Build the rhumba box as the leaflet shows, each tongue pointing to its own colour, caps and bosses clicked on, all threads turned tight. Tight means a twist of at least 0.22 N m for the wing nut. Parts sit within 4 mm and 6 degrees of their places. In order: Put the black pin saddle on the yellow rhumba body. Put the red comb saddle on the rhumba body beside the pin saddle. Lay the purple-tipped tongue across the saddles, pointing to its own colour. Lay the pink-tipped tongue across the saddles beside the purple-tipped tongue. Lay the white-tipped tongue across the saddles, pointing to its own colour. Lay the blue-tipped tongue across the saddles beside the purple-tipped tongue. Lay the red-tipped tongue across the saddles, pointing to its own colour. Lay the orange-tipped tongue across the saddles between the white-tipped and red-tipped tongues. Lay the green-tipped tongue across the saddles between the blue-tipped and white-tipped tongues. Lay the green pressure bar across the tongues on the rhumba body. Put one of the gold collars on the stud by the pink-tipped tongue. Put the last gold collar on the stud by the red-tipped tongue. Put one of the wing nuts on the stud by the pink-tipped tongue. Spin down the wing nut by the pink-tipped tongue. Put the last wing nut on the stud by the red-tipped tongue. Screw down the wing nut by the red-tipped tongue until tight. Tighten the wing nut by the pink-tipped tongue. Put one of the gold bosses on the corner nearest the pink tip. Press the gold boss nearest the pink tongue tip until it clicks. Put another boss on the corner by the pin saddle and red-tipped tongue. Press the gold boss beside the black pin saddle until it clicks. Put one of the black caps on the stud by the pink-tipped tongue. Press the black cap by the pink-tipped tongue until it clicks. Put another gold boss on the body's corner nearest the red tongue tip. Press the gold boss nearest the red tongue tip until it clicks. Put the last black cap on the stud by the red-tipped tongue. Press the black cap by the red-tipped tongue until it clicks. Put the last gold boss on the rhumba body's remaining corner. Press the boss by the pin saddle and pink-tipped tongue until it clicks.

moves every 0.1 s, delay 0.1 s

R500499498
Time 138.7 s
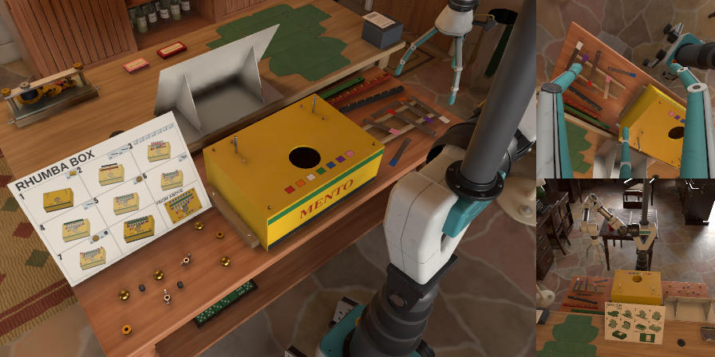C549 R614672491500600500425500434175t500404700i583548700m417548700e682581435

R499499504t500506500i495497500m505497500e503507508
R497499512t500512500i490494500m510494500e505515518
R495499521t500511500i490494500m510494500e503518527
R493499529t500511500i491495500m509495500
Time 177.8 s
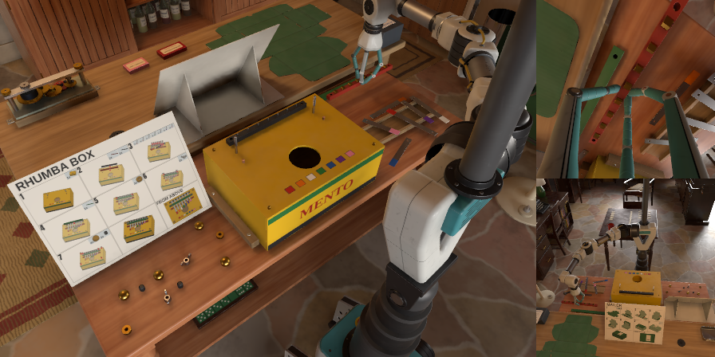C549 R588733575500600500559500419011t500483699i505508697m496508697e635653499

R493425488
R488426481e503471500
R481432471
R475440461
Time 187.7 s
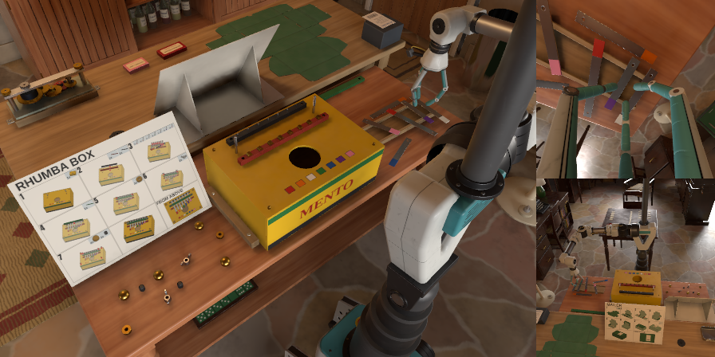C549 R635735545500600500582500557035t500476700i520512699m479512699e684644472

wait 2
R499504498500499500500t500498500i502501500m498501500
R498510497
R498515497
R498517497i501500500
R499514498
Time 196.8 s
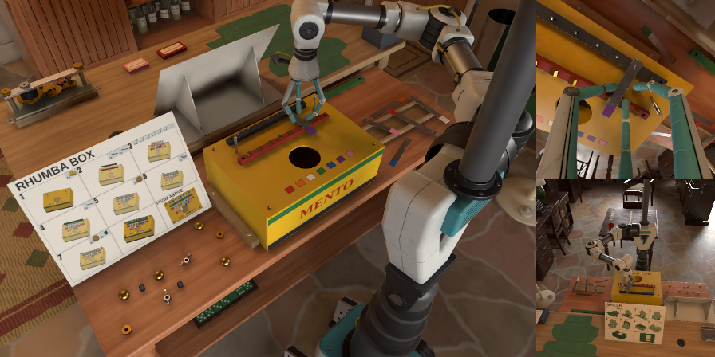C549 R526704490500600499579500561032t500475700i520511700m484510699e613641501

R502471499500499500500
R506456501
R517451506501497500500m502499500
R533457513501495500500
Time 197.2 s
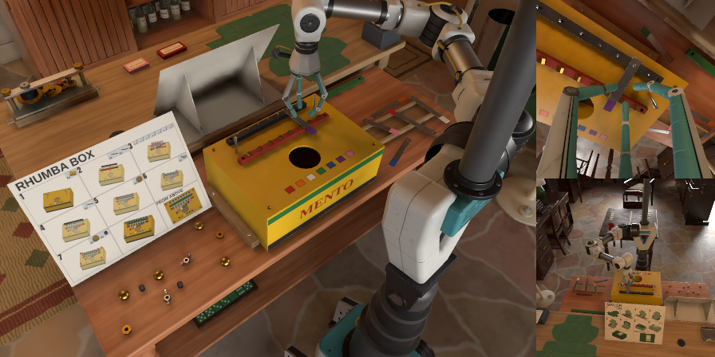C549 R526698490500600499579500561035t500477699i520511700m477513700e613639501

R547474519500493500500
R557495523500492500500
R561512525500491500500m501500500
R561523525500491500500
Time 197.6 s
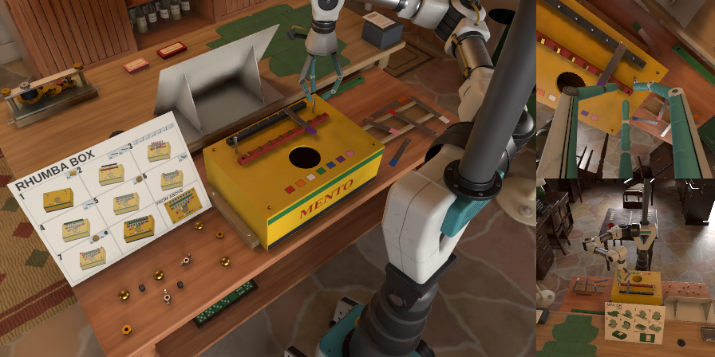C549 R538688495500600500575500566034t500477699i520511700m479512699e624636500

R561527525500491500500
R561530524500491499500
R561530524500491499500
R560530524500491500500
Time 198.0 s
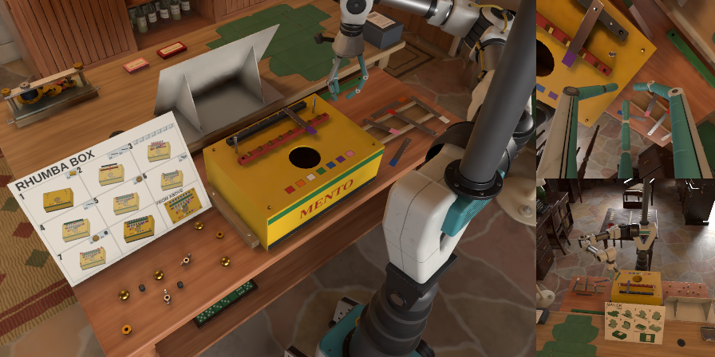C549 R557696504500600500568500573033t500477699i520511700m480512699e644641497

R561530525500492500500
R561530525500492500500
R561530525501492500500
R560531525501491500500
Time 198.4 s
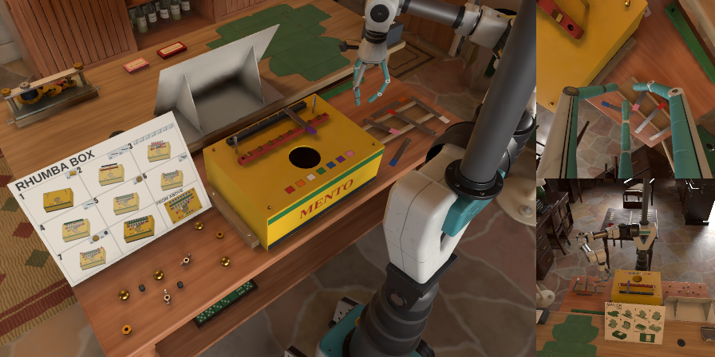C549 R576706512500600499561501579033t500477699i520511700m480512699e662644489

R556535523501492500500
R551542520500493500500
R540547515500494499500
R527549510
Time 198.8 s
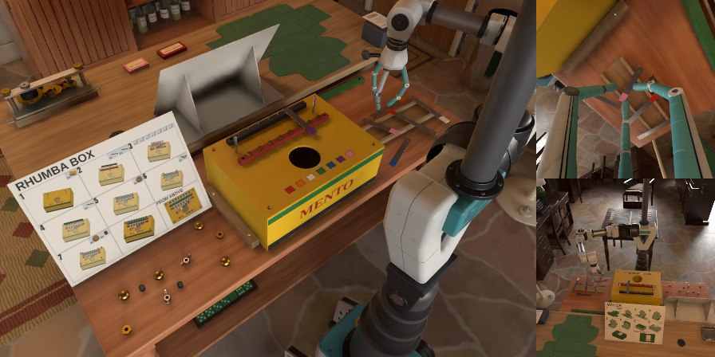C549 R594717520499600500554501584033t500477699i520511700m480512699e674645481

R515543505
R506533501501499500500
R503521500
R501510499
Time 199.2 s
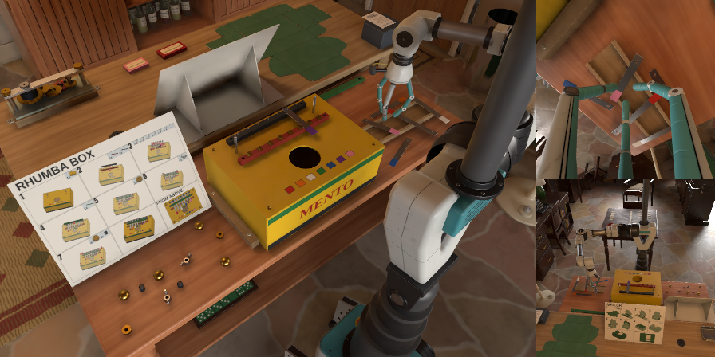C549 R601732523500600499551500586033t500477699i520511700m480512699e677646479

R500503499
hold
hold
hold
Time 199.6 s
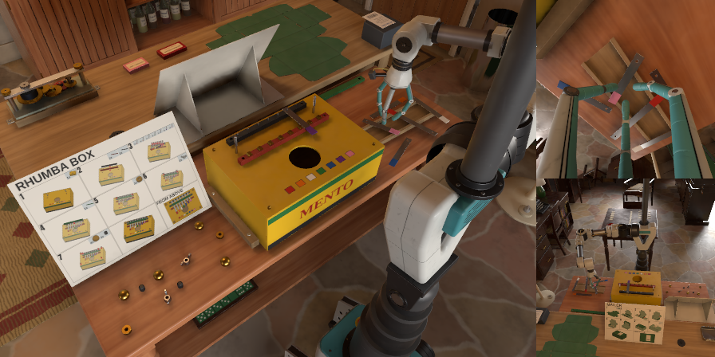C549 R601735523500600500551500586033t500477699i520511700m480512699e677647478

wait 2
R499505498t500497500i503502500m497501500
R499511498
R499516498
R499516499m499501500
R499514499
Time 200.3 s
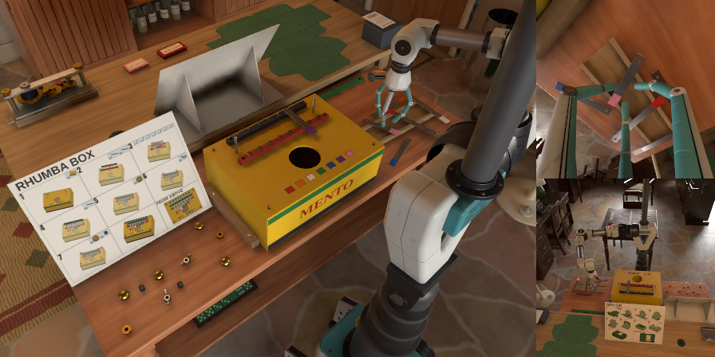C549 R601737523500600500551500586039t500474699i522513700m478513699e677647479

R500511498
hold
hold
hold
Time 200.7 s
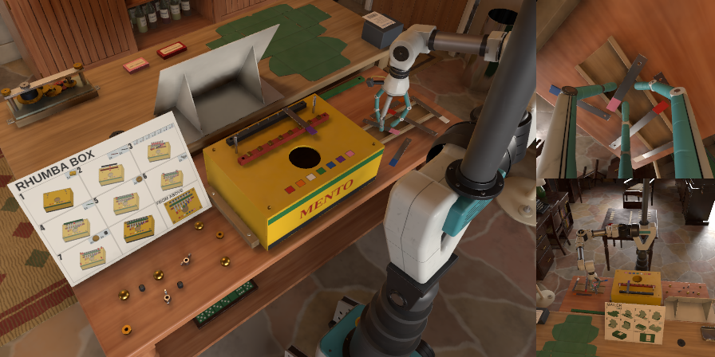C549 R601742523500600500551500586040t500474699i523513700m477513699e676648479

hold
Rt500502500i497498500m502499500
Rt500504500i495497500m504497500
Rt500504500
Rt500504500i495497500m504498500
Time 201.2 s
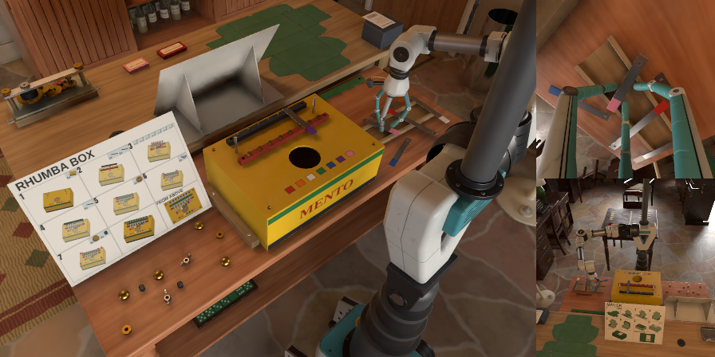C549 R601742523500600500551500586035t500476699i520512700m479512699e676648479

Rt500504500i495497500m504498500
Rt500504500i495497500m504498500
Rt500504500i495497500m504498500
Rt500499500i495497500m504498500
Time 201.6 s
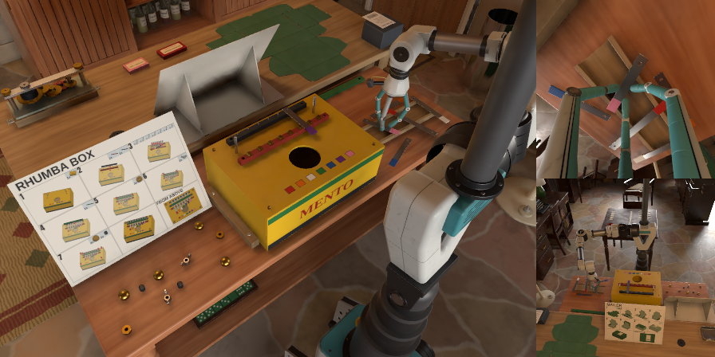C549 R601742523500600500551500586023t500481699i514509700m484509699e676648479

Ri495496500m504497500
Ri495496499m504497500
Ri495496499m504497500
Ri495496499m504497500
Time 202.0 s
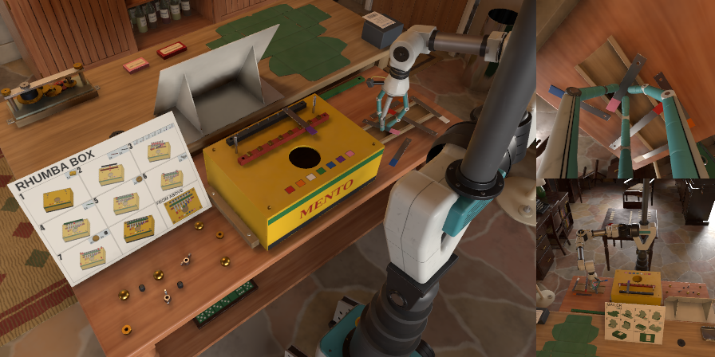C549 R601742523500600500551500586018t500479699i510506700m488507700e676648479

Ri495497500m505497500
Ri495497500m505497500
Ri496497500m505497500
Rt500504499i495496498m505497498
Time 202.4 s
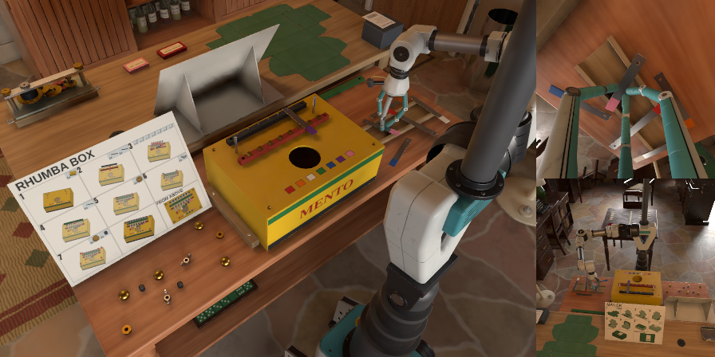C549 R601742523500600500551500586011t500479700i505504700m493504700e676648479

Rt500512497i486491493m514492493
Rt500518494i477486488m522487488
Rt500519493i475485486m524486487
hold
Rt500519494
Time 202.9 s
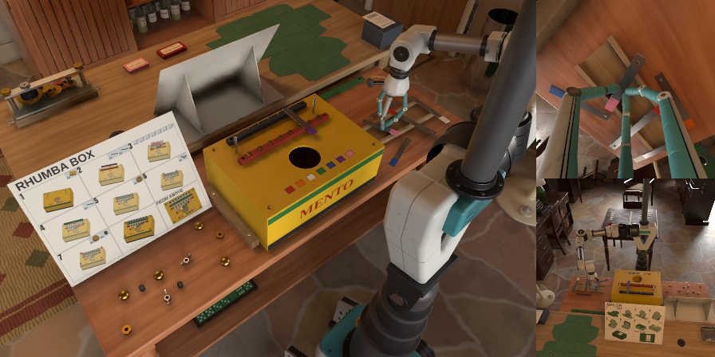C549 R601742523500600500551500586006t500481699i504503700m496504699e676648479

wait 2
R499489499
R498477499500501500500
R494459497
R488446493500502500500
R476440488500504500500
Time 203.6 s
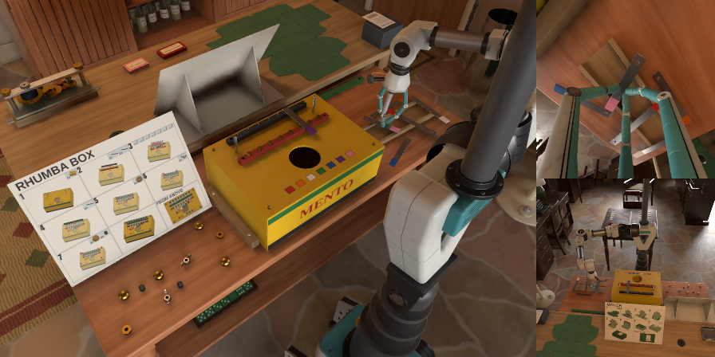C549 R601737523500600500551500586006t500481698i504503700m496504699e677647479

R464440483500506500500e484493514
R453445479500507500500e474493520
R446449476500508500500
R443453474500509499500
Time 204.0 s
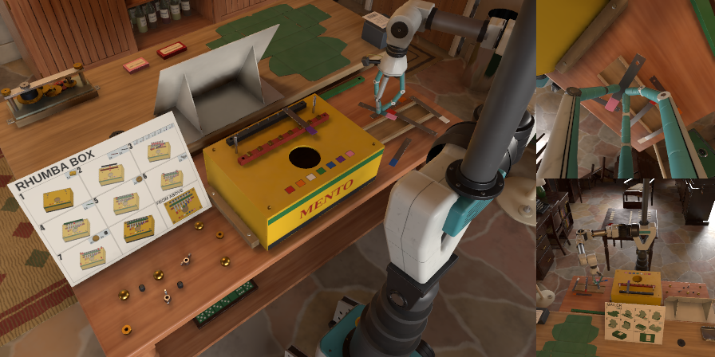C549 R591719519499600500556500583006t500481698i504503700m496504699e673645482

R441455473500510499500
R440456472500510500500
R440456472500510500500
R440456472500509500500e447485522
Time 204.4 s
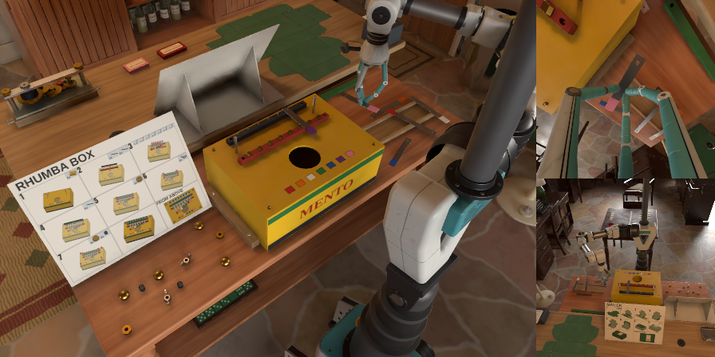C549 R573705511500600500564500577006t500481698i504503700m496504699e659643491

R440457472500509500500
R439458473500509500500
R439463472500510500500
R441481473500510500500
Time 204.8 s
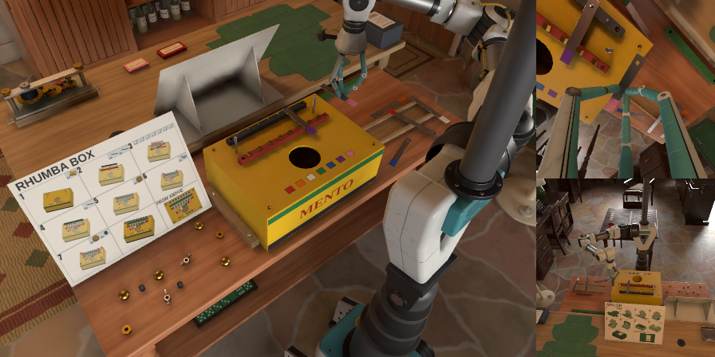C549 R557693504500600500570500571006t500481698i504503700m496504699e640638498

R445503474500509500500
R459525480
R475539487500504501500
R489538493500502501500
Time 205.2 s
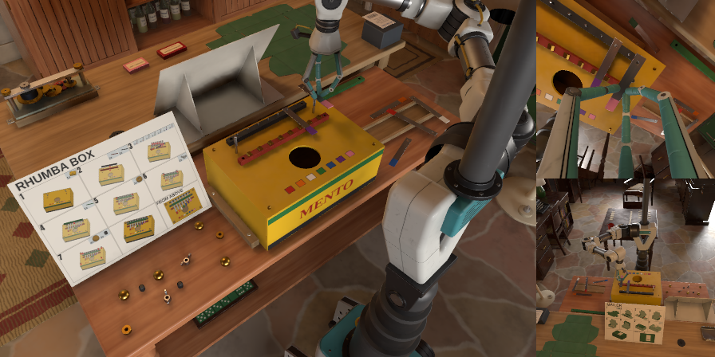C549 R539688496501600500577499563006t500481699i504503700m496504699e623636501

R497530497
R499517498
hold
hold
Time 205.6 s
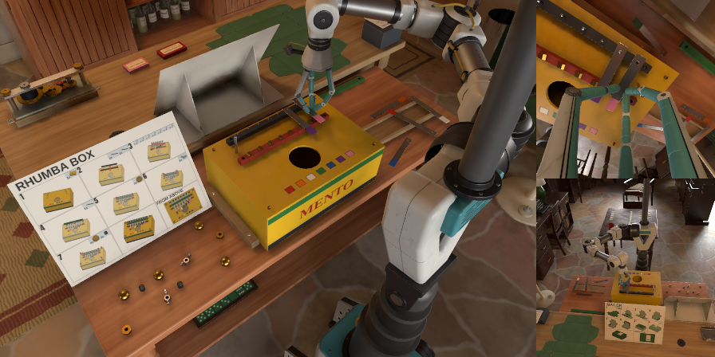C549 R534700494500600500579500562006t500481698i504503700m496504699e621641501

hold
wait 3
R500502499
R500506499
R500509499
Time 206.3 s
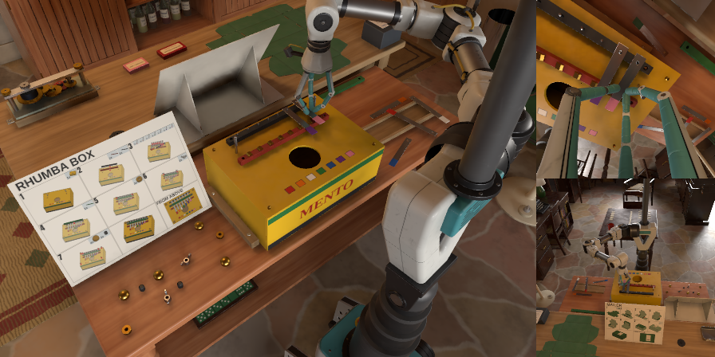C549 R534701494500600500579500562006t500481698i504503700m496504699e621641501

R500509499
R500506498
hold
hold
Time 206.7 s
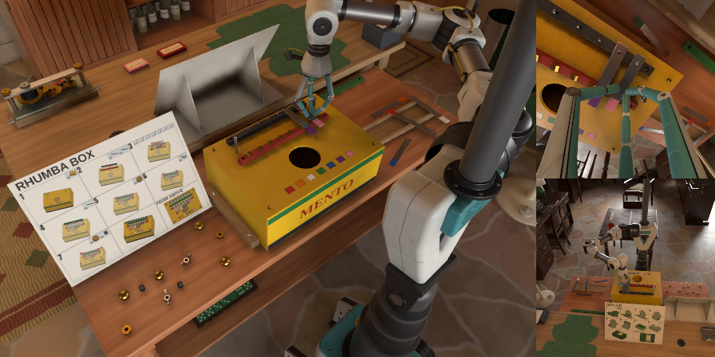C549 R534704494500600500579500562006t500481698i504503700m496504699e622643501

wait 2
Rt500517495i479487489m519487490
Rt500508497i493495494m506495495
Rt500499500i510504498m490504499
Rt500496501i516508500m484508501
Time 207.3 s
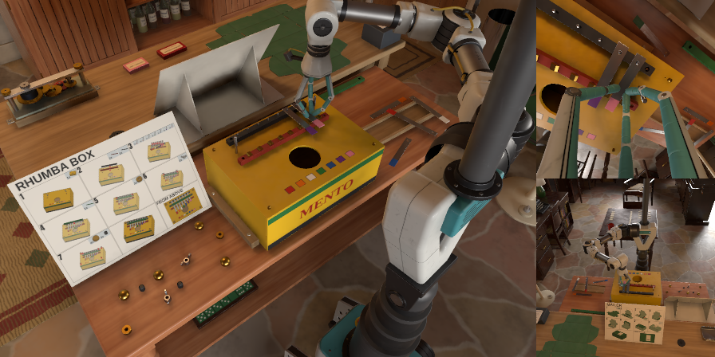C549 R534705494500600500579500562007t500482698i504504699m496504698e622643501

Rt500495502m485507502
Rt500494502m488506503
R501500498500500499500t500496501m488506503
R501500498t500499500m486506503
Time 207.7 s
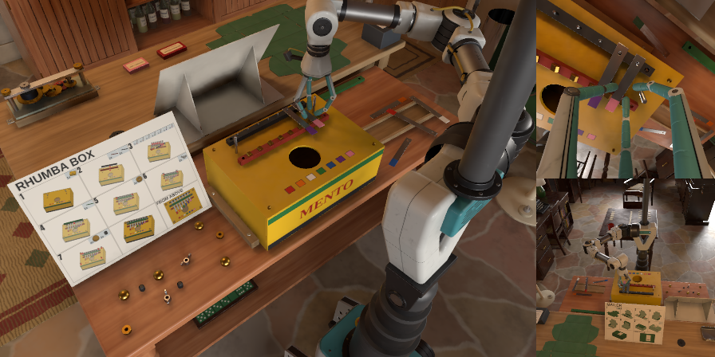C549 R534704494500600500579500562027t500477700i519511699m488508697e622643501

R502495498t500501499m485507503
R503486499m484507504e503492500
R512480503t500501500m484507504
R526479511m486506503
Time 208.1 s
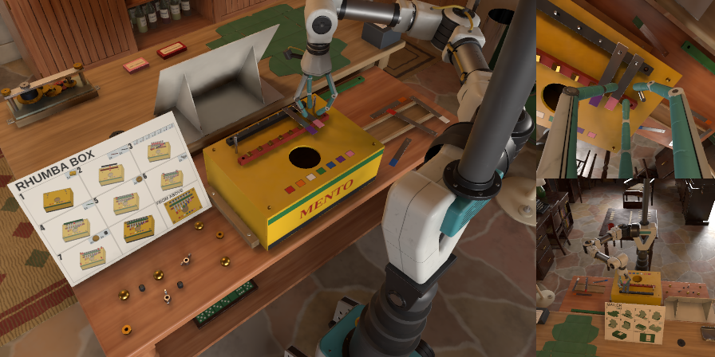C549 R534702494501600500579500562035t500477699i520511699m477513700e621642501

R542486519500501500500m503499499
R556496526m508496499
R566505529i494506500m508496499
R566509531500501500500i498501500
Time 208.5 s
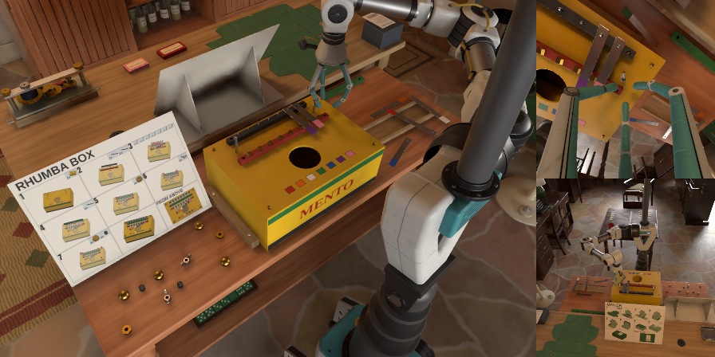C549 R544699499501600500579500561037t500477700i521511700m476514700e632640500

R565512531500501500500
R565512531i499501500m501500500e560505477
R566512531501501500500e556502475
R566512531
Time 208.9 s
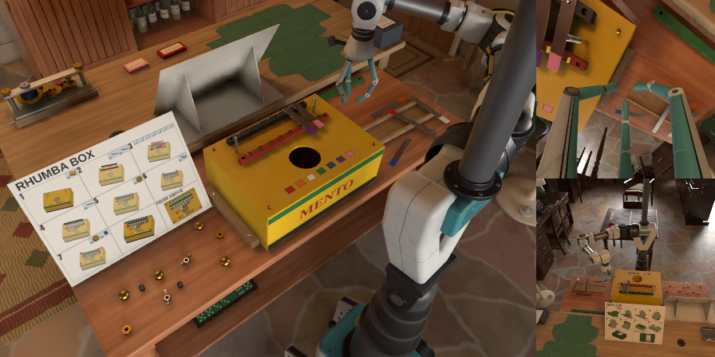C549 R564702509500600499580501561033t500477700i520512700m479512700e651643494

R566513531500501500500
R566513531500501500500
R566512531
R566512531501501499500
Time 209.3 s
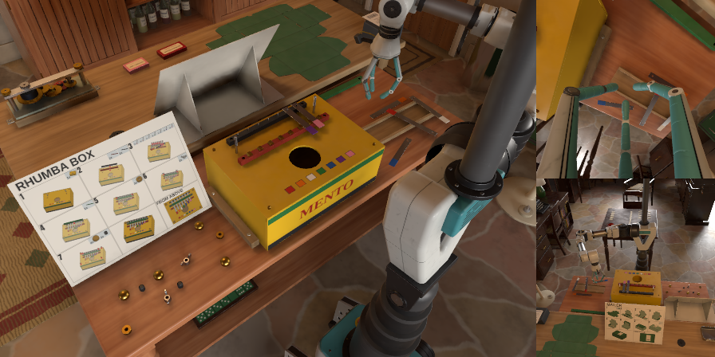C549 R588707521500600499580501560033t500477700i520512700m480512700e667643486

R566512531501501499500
R566512531
R566512531500502500500
R566512531
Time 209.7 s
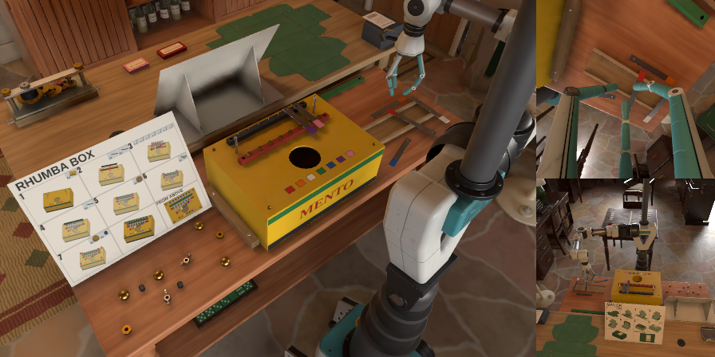C549 R608712531500600499581500559033t500477700i520512700m480512700e678644478

R566512531
R566512531501501500500
R563517530
R559526527
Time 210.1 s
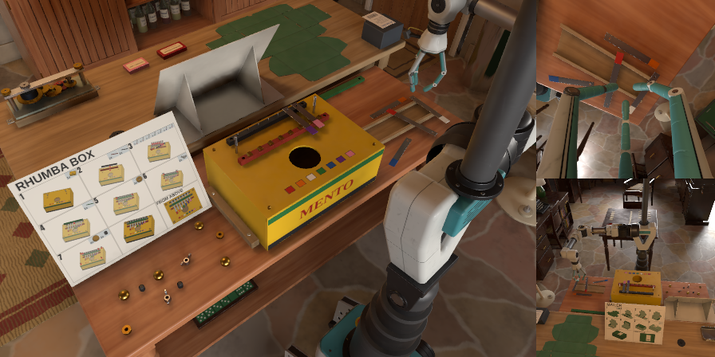C549 R629716541499600499582501558033t500477700i520512700m480512700e684643472

R548536522501501499500
R534542515
R519540508
R508532503
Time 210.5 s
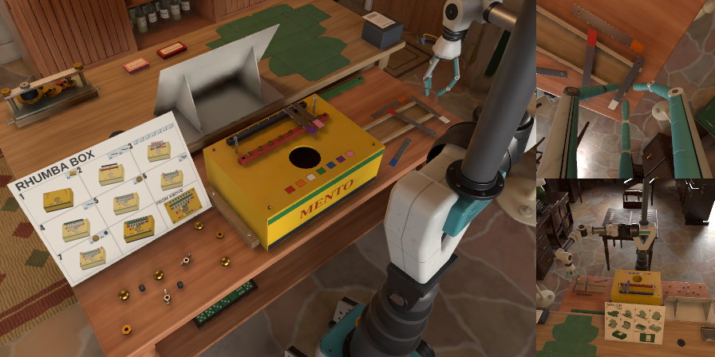C549 R643727549500600499582501557033t500477700i520512700m480512700e686643470

R503521500
hold
hold
hold
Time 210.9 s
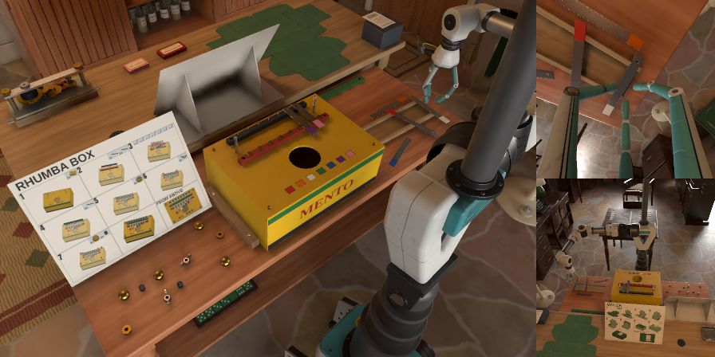C549 R645734549500600500582500557033t500477700i520512700m480512700e686644471

hold
R500499498
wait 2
R499504498t500497500i503502500m497501500
R499510499
R500516499
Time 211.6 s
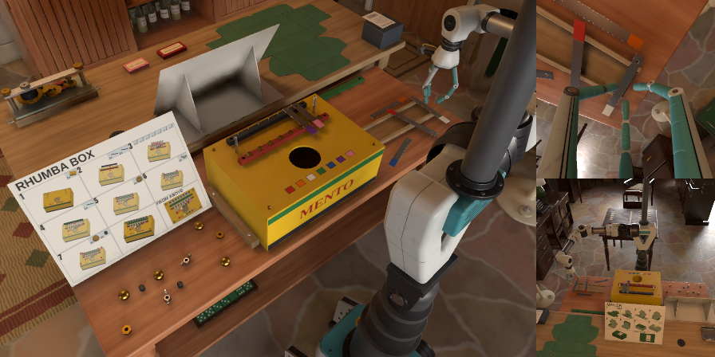C549 R645735549500600500582500557035t500476700i520512700m479512700e686644471

R500517499
R500514498
R500510498
R500506498
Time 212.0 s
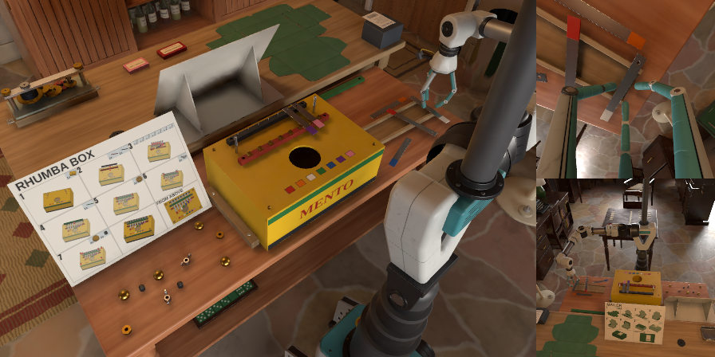C549 R645740549500600500582500557039t500474700i523513700m477513700e685645472

hold
hold
hold
hold
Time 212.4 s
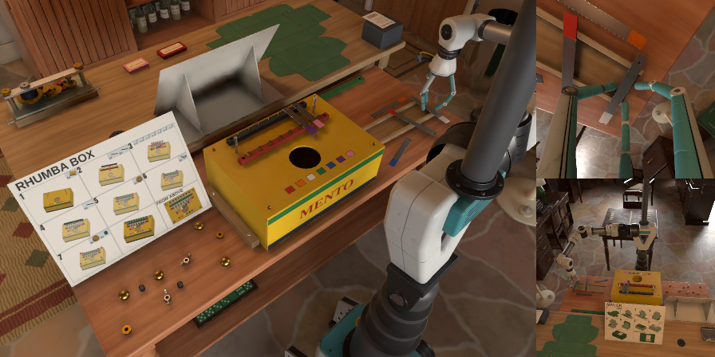C549 R645742549500600500582500557039t500474700i523513700m477513700e685645472

Rt500505500i495497500m505497500
hold
Rt500505500i495497500m505497500
Rt500506500i495497500m505497500
Ri495497500m505497500
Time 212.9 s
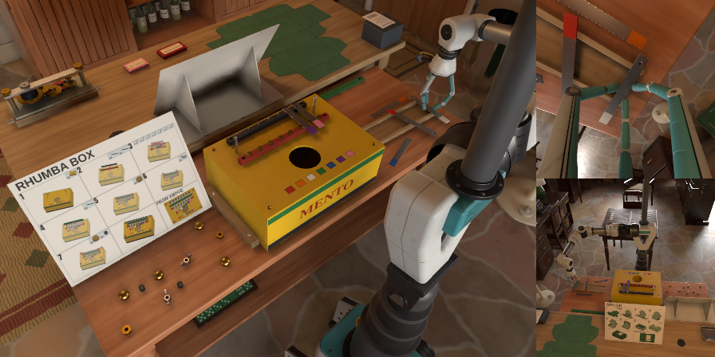C549 R645742549500600500582500557028t500479700i518510700m482510700e685645472

Rt500500499i495497500m506497500
Rt500499499i495496499m506496499
Ri495496499m506496499
Ri495496499m505496499
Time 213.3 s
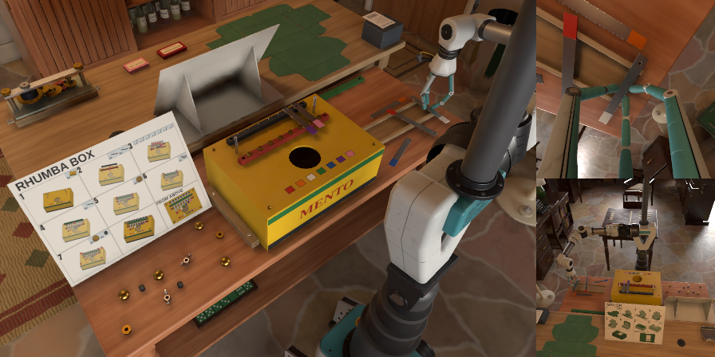C549 R645742549500600500582500557019t500479699i512507700m489507700e685645472

Rt500500501i496497500m505497500
Ri497497500m504497500
Ri496497500m505496500
Rt500501499i496497500m505496499
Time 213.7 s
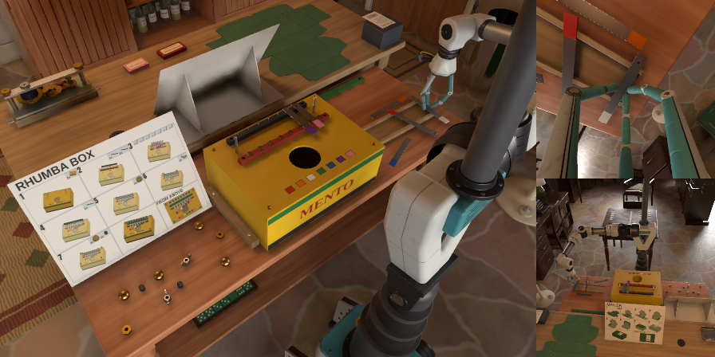C549 R645742549500600500582500557014t500478700i508505700m493505700e685645472

Ri496497500
Rt500504499i498498499
Rt500510497i491494495m510493495
hold
Rt500508498i490494496m511493495
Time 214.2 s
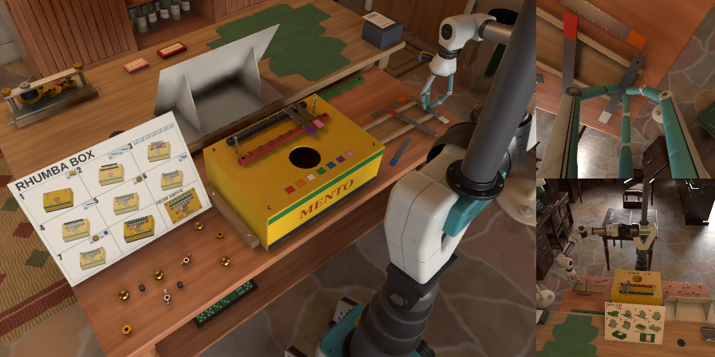C549 R645742549500600500582500557008t500481699i505504699m495504700e685645472

Rt500509498i489493495m512492494
Rt500510498i488492495m513491494
Rt500511497i487491494m515490493
Rt500512496i485490493m516489492
Rt500513496i484489492m517488491
R499494499t500514496i483489492m519488491
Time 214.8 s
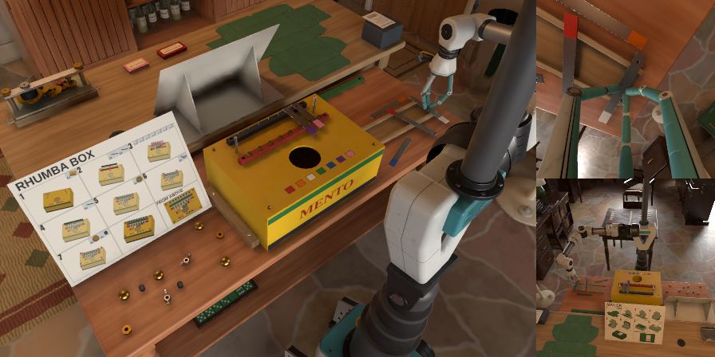C549 R645742549500600500582500557007t500482699i504504699m496504700e685645472

R500485499t500516495i482488491m520487490
R498469498t500517495i480487490m521486489
R497453496t500518494i479486489m522485488
R491440494t500519493i478486488m524485487
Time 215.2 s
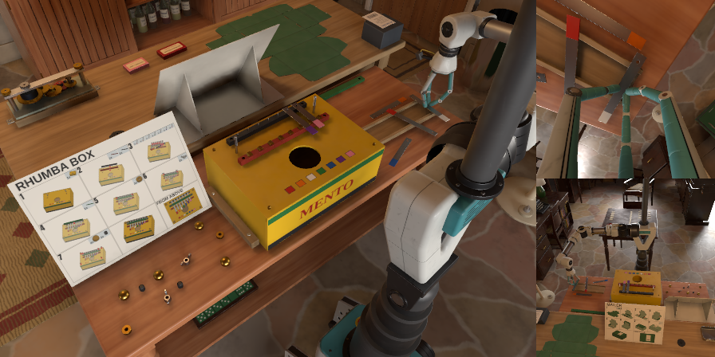C549 R645740550500600500582500557007t500482699i504504699m496504700e685645471

R484434490
R475435484500499500500
R465439479t500519494
R456448474
